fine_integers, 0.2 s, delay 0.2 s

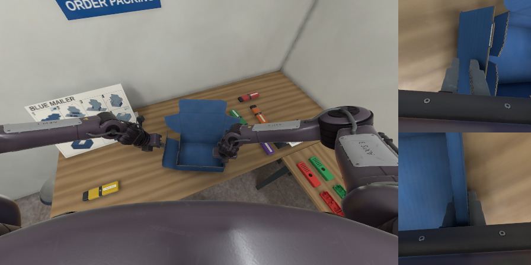R 435 -123 19, 22 -1 -98, -5 -100 0, 9. L 453 193 118, 25 -32 -91, -4 -95 32, 14. Base. Head 0 57. Camera 120 2 757, 54 0 -84, 0 -100 0
43522,-12291,1871,31132,-806,3440,944,45304,19344,11764,27913,-24,3616,1423,0,0,0,11,10016

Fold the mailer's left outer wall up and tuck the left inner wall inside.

43667,-12423,396,31082,-788,3996,834,45380,18484,11423,26494,270,3327,5147,2,10,1,6,10017
